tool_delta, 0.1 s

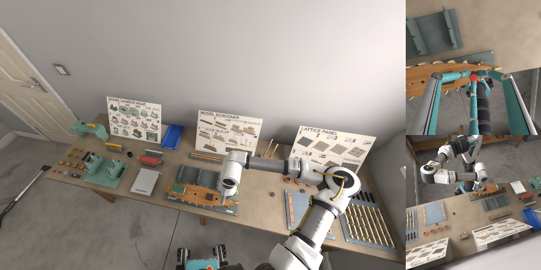R 110 899 284, 1 100 -1, 59 -1 -81, 13, tips 0 -13 199, 11 7 200, -10 7 200. Camera 1029, 0 78 62, 100 0 0

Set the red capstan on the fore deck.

R500500501500500501487t500506499i493495497m508495497
